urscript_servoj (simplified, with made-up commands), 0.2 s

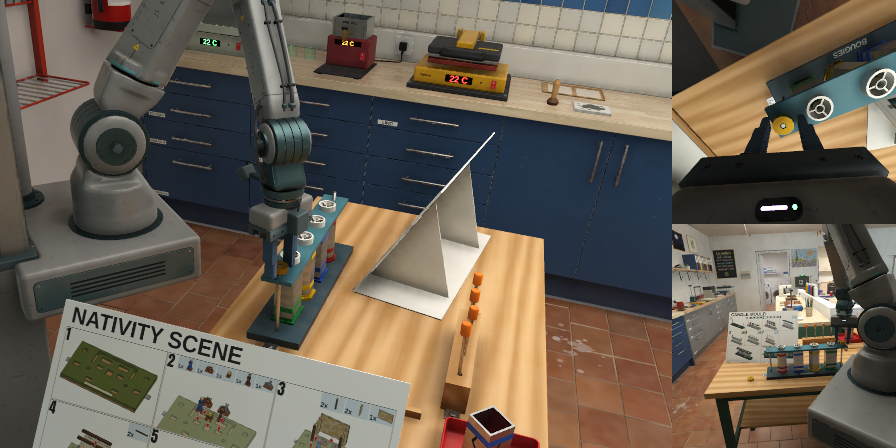R joints 6 26 -54 139 42 32 155, 253 -262 153, 1 0 -100, 94 34 1, 39. Torso joints 575. Base. Camera -243 -1072 714, 54 71 -45, 82 -57 8
servoj([0.1107, 0.4519, -0.9374, 2.4228, 0.7382, 0.5572, 2.7138])
rq_move(165)
set_torso([0.575])
set_base([0.000, 0.000, 0.0000])

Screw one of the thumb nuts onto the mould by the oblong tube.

servoj([0.1162, 0.4557, -0.9295, 2.4232, 0.7465, 0.5528, 2.7081])
